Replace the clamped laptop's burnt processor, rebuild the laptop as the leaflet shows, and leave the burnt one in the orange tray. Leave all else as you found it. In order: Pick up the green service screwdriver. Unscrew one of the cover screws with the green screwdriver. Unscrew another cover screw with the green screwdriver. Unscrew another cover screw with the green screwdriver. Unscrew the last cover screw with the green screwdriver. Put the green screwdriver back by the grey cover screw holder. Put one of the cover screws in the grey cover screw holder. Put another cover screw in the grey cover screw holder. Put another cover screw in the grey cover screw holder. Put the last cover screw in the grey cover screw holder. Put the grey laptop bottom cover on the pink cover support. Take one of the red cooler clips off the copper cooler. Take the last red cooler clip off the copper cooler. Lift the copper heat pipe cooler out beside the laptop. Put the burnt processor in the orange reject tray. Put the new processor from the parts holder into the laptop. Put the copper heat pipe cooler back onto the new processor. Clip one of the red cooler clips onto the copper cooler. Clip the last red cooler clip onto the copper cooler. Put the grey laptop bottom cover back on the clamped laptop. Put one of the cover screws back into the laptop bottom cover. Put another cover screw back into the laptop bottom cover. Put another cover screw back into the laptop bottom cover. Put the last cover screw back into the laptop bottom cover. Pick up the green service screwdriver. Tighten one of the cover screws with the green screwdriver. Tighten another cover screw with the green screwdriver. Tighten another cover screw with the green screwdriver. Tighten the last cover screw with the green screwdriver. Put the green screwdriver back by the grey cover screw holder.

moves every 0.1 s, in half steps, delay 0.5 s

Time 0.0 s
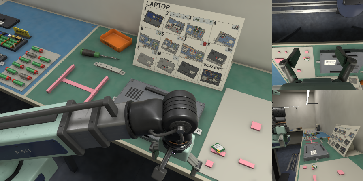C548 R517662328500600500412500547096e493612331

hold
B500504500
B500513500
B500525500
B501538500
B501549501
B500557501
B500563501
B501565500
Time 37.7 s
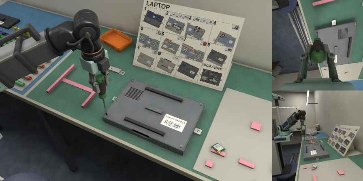C548 R462654398500600500562500578031e439605394

R496502498500332500500
R496502498500332500500
R495502496500332500500
R498502495500332500500
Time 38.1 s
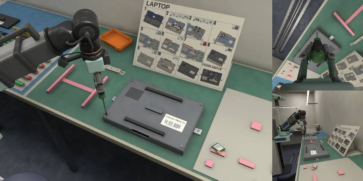C548 R462654399500600500467500594031e439605394

R498502495500332500500
R500502496500332500500
R500502496500340500500
R500502496500382500500
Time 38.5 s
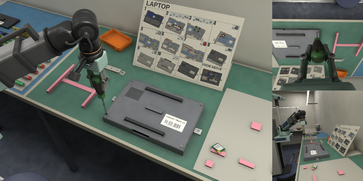C548 R461654399500600500406500533031e438605394

hold
R501502498500470500500
hold
hold
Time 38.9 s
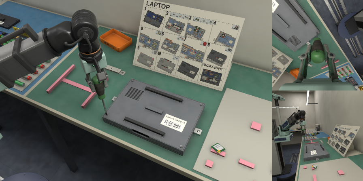C548 R461654398500600500415500447031e438605393

hold
hold
R500488500500494500500
R503476499
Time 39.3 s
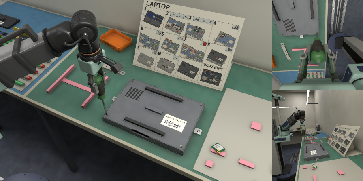C548 R461654397500600500451500413031e438605393

R511472494500534500500
R522478490500586500500
R537486483500630500500
R548492479500652500500
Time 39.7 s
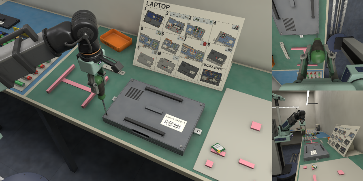C548 R461654397500600500453500412031e438605393

R558494475500660500500
R567498469500662500500
R576498464500662500500
R581500462500662500500
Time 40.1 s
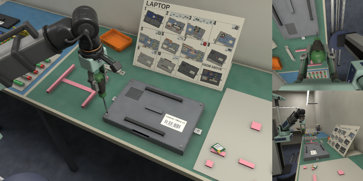C548 R463651396500600500435500424031e439602393

R587498458498662499500
R590498455498664499500
R594500452498664499500
R594500451500664500500
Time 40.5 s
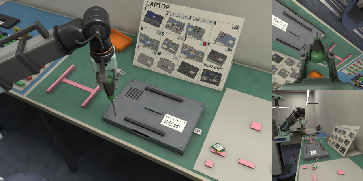C548 R472650392500600500400500498031e447601390

R596500447501662498500
R596500447501662498500
R594500446501662498500
R593500448500664500500
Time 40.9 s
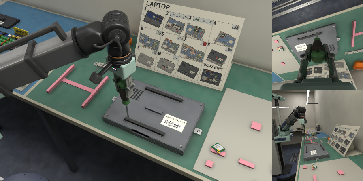C548 R485650386500600500434500575031e460600385

R590500446500664500500
R584498449500664500500
R579498451500664500500
R574500453500664500500
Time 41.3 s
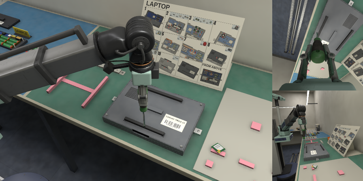C548 R500650378500600500515500599031e474600378

R567504459500662500500
R559508462498662499500
R548512468498662499500
R539516473498656499500
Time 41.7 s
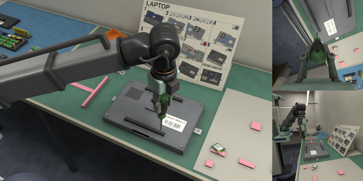C548 R512650371500600500579500561031e488599371

R527514483501616498500
hold
R506502496500530500500
hold
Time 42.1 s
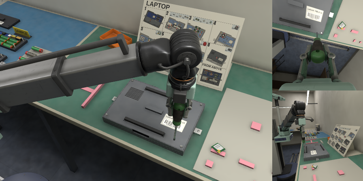C548 R523650364500600500598500479031e499599365

hold
hold
hold
R498512499
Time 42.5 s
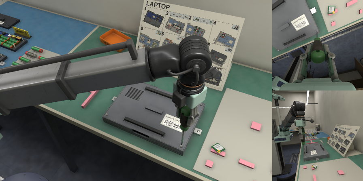C548 R528652361500600500563500422031e504601362

R498522499500492500500
R500524500500450500500
R504514502500402500500
R504508502500364500500
R506508502500344500500
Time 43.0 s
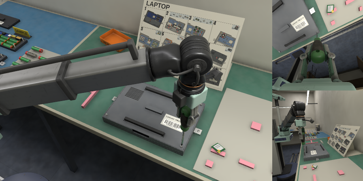C548 R529652360500600500559500419031e504601362

R505506504500336500500
R502506505500332500500
R502506505500332500500
R502506505500332500500
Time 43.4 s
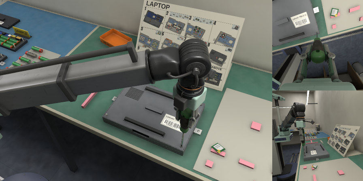C548 R528655360500600500579500439031e504603362

R500506506499332502500
R500506506499332502500
R498506506499330502500
R497506503500330500500
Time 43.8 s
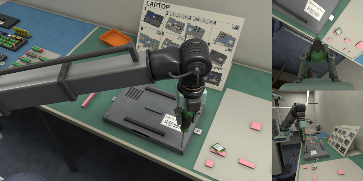C548 R529655361500600500600500510031e505604362

R495506502500330500500
R495506502500332500500
R496506500499332502500
R496506500499332502500
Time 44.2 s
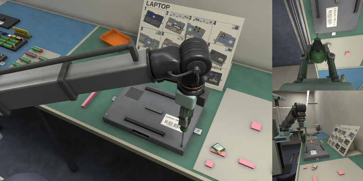C548 R529655362500600500545500589031e505603363

R496506498499332502500
R494506498500332500500
R495506496500332500500
R497506497500332500500
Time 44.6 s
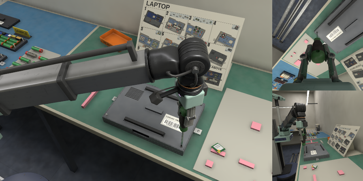C548 R528655362501600500469500595031e504604363

R500506496498332499500
R500506496498338499500
R500498496500380500500
R501492498500436500500
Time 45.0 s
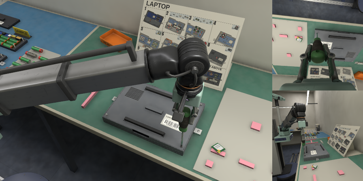C548 R528655362500600500406500535031e503603363

R502490501500518500500
R500490504500586500500
R500494504500634500500
R500498504500656500500
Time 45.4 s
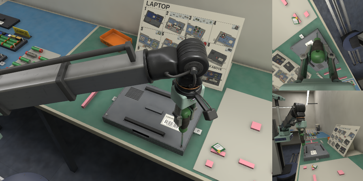C548 R527655361500600500414500450031e503603363

R502500505500664500500
R503500503500666500500
R505500504500666500500
R506500502500666500500
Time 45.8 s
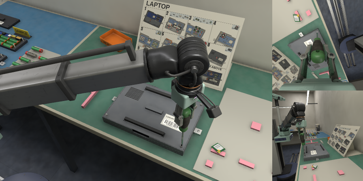C548 R527654361500600500415500448031e503603363

R506500502500668500500
R504500500500668500500
R505500498500668500500
R505498498500668500500
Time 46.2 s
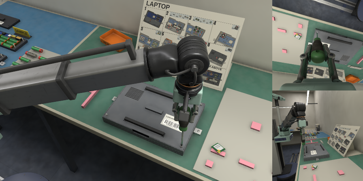C548 R528654362500600500405500531031e503602363

R503498497500668500500
R503500497500668500500
R502500494500668500500
R500500494500668500500
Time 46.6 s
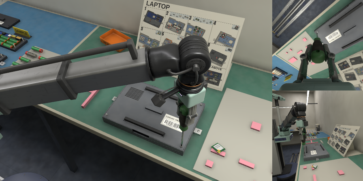C548 R528654362500600500465500594031e504602364

R500500494501668498500
R498500495501668498500
R497500497501668498500
R497498497500668500500
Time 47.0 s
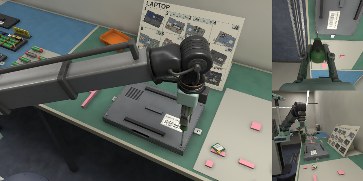C548 R529654362500600500551500586031e505602363

R497498497500668500500
R495500496500658500500
R496506498500618500500
R498512499500562500500
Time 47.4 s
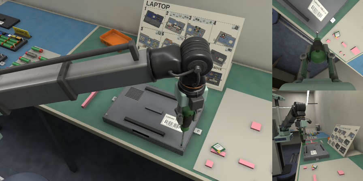C548 R529654361500600500599500514031e505602362

R500512500500482500500
R502508501500412500500
R504504502500366500500
R505504504500344500500
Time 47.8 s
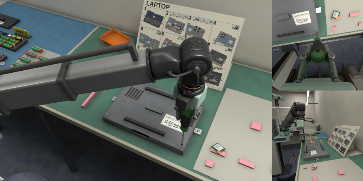C548 R529654361500600500580500441031e504602362

R505504504500334500500
R502504505500332500500
R502504505500330500500
R502504505500330500500
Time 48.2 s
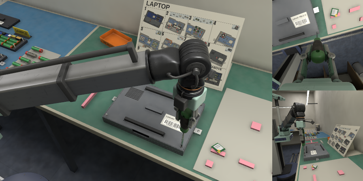C548 R528655360500600500574500432031e504603362

R500504506499330502500
R498504506499330502500
R498504506500330500500
R497504503500330500500
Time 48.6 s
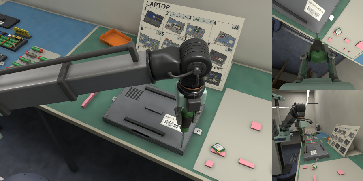C548 R529655361501600500598500520031e505603362

R497504503500330500500
R495504502499330502500
R495504502500330500500
R494504500500330500500
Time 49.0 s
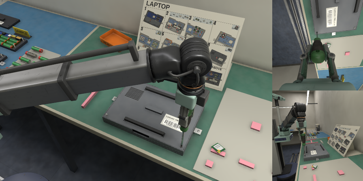C548 R529655362500600500545500589031e505603363

R494504498500330500500
R496502498500330500500
R497502497498330499500
R497502497498330499500
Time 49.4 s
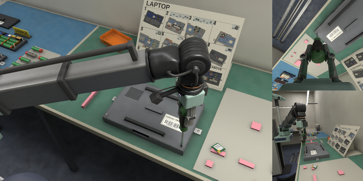C548 R528655362500600500459500591031e504603363

R498502495500330500500
R500502496500338500500
R500502496500382500500
R501502498500430500500
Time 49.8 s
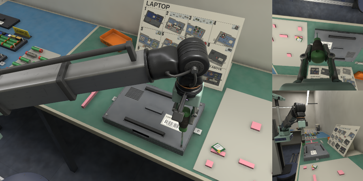C548 R528655362500600500403500525031e503603363

hold
hold
hold
hold
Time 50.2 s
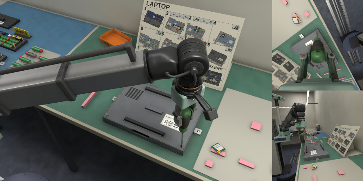C548 R527655361500600500414500449031e503603363

R500496500
R500492500500508500500
R499490502500550500500
R498492504500598500500
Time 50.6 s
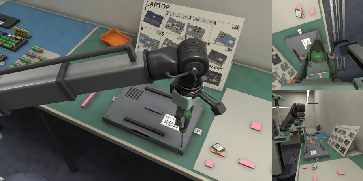C548 R527655361500600500433500426031e503603362

R500496504500638500500
R502498505500656500500
R502498505500664500500
R505498504500666500500
R505498504500668500500
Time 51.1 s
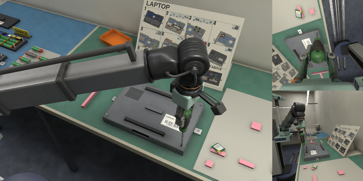C548 R527654361500600500429500429031e503603362

R506500502500668500500
R504500502500668500500
R504500500500668500500
R504500500500668500500
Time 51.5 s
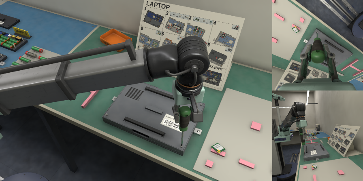C548 R527653362500600500401500487031e503602363

R505500498500668500500
R503500497500668500500
R504500495500668500500
R502498494500668500500
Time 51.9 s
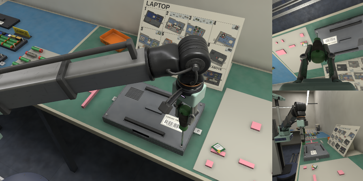C548 R528653362500600500436500577031e504602364

R502498494500668500500
R500500496500668500500
R498500495500666500500
R498500495500666500500
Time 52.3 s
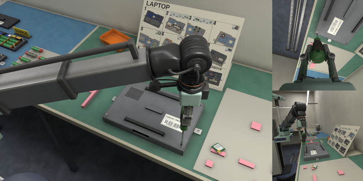C548 R529653362500600500509500600031e505602363

R495500496501668498500
R495498496500668500500
R494500498500660500500
R496506498500618500500
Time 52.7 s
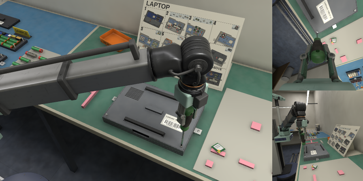C548 R529653361500600500589500546031e505602363

R498512499500562500500
R502512501500482500500
R504506502500414500500
R504504502500366500500
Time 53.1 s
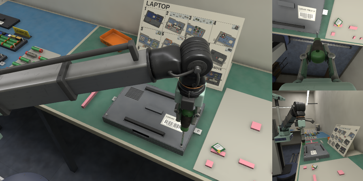C548 R529653361500600500595500470031e504602362

R505502504500344500500
R503502503500336500500
R502502505500334500500
R502502505500332500500
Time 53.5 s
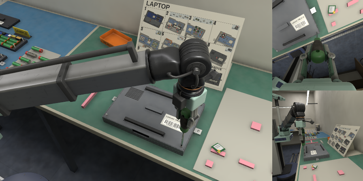C548 R528654360500600500565500424031e504603362

R500502504500332500500
R500502504500332500500
R498502506499332502500
R498502506499332502500
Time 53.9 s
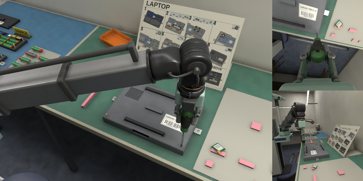C548 R529655361500600500599500488031e505603362

R496502505499332502500
R495502502500332500500
R495502502500332500500
R496502500500332500500
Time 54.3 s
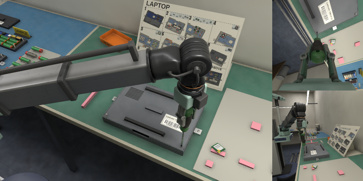C548 R529655361501600500579500561031e504603363

R496502500499332502500
R496502498499332502500
R494502498500332500500
R495502496500332500500
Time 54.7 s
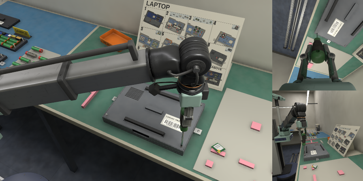C548 R529654362500600500490500600031e504603363

R498502495500332500500
R498502495500332500500
R500500496500340500500
R500496496500382500500
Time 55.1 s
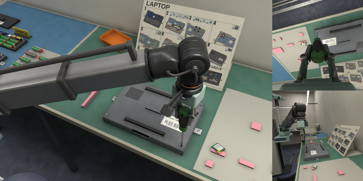C548 R528654362500600500423500564031e504603363

R501490498500438500500
R500488500500520500500
R499490502500588500500
R500496504500634500500
